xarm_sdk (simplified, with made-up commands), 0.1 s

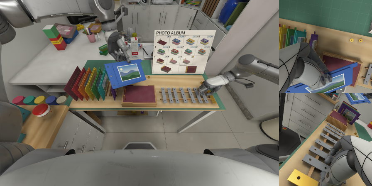R 471 -430 24, -12 8 -99, 1 100 8, 11, tips 16 31 122, 18 70 124, 7 47 80, -11 43 71. L 534 60 241, -55 -58 -60, -35 -49 80, 0, tips 17 -43 134, 18 -58 135, 7 -49 68, -11 -47 60. Base. Head 0 55. Camera 127 -2 541, 57 0 -82, 0 -100 0
right.set_servo_cartesian([470.6, -430.3, 23.7, 175.2, -7.1, 179.7])
right.set_gripper_position(90)
right.move_thumb(16.5, 31.1, 122.0)
right.move_index(17.9, 69.8, 123.5)
right.move_middle(6.7, 46.9, 80.0)
right.move_ring(-10.7, 43.3, 71.3)
left.set_servo_cartesian([534.2, 60.4, 241.0, 126.8, 3.5, -40.7])
left.set_gripper_position(0)
left.move_thumb(17.4, -43.4, 134.0)
left.move_index(18.1, -58.5, 135.3)
left.move_middle(6.7, -48.6, 68.0)
left.move_ring(-10.9, -46.9, 60.3)
base.move(0.0, 0.0, 0.0)
head.move(0.0, 54.9)

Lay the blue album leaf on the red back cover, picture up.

right.set_gripper_position(92)
right.move_thumb(16.0, 31.4, 121.6)
right.move_index(17.3, 69.7, 123.5)
right.move_middle(6.5, 46.3, 80.4)
right.move_ring(-10.7, 43.2, 70.6)
left.set_servo_cartesian([530.4, 32.7, 219.6, 113.7, 3.1, -50.5])
left.move_thumb(21.4, -73.4, 120.1)
left.move_index(23.8, -30.3, 120.6)
left.move_middle(6.7, -48.6, 67.8)
left.move_ring(-10.9, -47.0, 60.3)
